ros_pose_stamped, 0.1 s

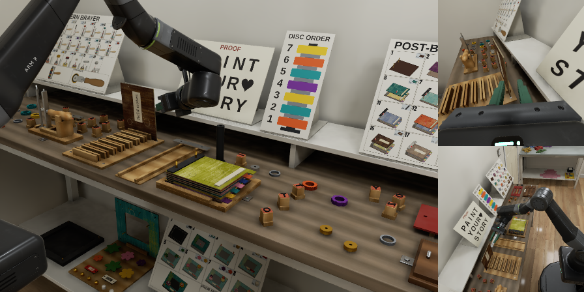R 690 -40 134, 38 84 -39, 92 -40 4, 27. Base. Camera -243 -716 462, 82 43 -37, 47 -88 2
pose: {position: {x: 0.6895, y: -0.0401, z: 0.1343}, orientation: {x: -0.692, y: -0.467, z: -0.468, w: 0.290}}
gripper: {position: 0.0268}
base: {forward: 0.0000, left: 0.0000, turn_left: 0.000}

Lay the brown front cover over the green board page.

pose: {position: {x: 0.6899, y: -0.0387, z: 0.1333}, orientation: {x: -0.686, y: -0.472, z: -0.468, w: 0.297}}
base: {forward: -0.0001, left: 0.0001, turn_left: 0.000}
